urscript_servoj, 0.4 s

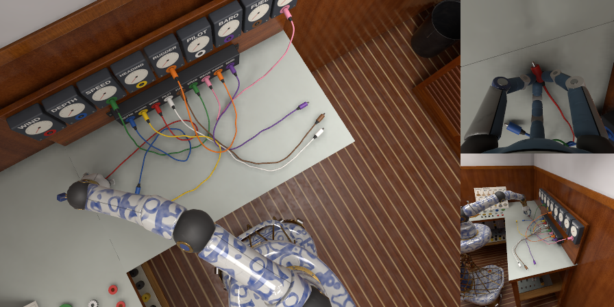R joints -22 71 33 49 136 -55 -83, 646 372 868, 26 6 -96, 70 -70 14, 10, tips 0 -11 145, 15 8 146, -9 6 146. Torso joints 562. Base. Camera 342 50 2018, 16 -9 -98, -50 -87 0
servoj([-0.3786, 1.2351, 0.5748, 0.8491, 2.3728, -0.9676, -1.4544])
rq_move(238)
set_thumb([0.000, -0.011, 0.145])
set_index([0.015, 0.008, 0.146])
set_middle([-0.009, 0.006, 0.146])
set_torso([0.562])
set_base([0.000, 0.000, 0.0000])

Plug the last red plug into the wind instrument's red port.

servoj([-0.3792, 1.2349, 0.5768, 0.8472, 2.3741, -0.9717, -1.4562])
rq_move(232)
set_thumb([0.000, -0.017, 0.145])
set_middle([-0.014, 0.007, 0.145])
set_base([0.000, 0.000, -0.0002])
